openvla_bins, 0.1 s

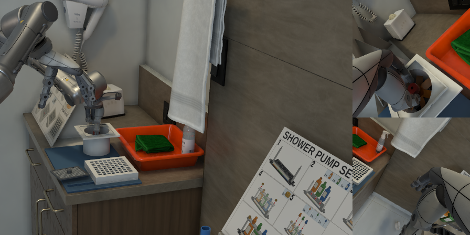R -290 -42 1497, -6 95 32, 93 -6 35, 104, tips 9 -10 133, 25 112 135, 7 113 135, -11 113 131. L -288 48 2086, -5 95 31, 15 32 -94, 15, tips 15 -28 134, 17 -73 135, 7 -46 78, -11 -44 69. Base. Camera 818, 6 -95 -32

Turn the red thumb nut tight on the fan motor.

128 128 128 128 128 128 255 128 128 128 128 128 128 128 128 128 128 128 128 128 128 128 129 121 125 41 128 128 129 128 128 129 128 127 129 128 128 128 128 128 128
